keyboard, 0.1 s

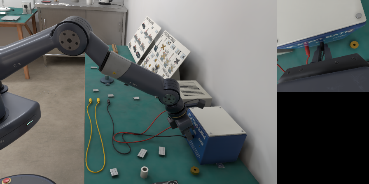R 237 536 658, 48 87 11, 22 0 -98, 13. Base. Camera 604, 4 48 87, 100 -9 0

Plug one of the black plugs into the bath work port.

> x13
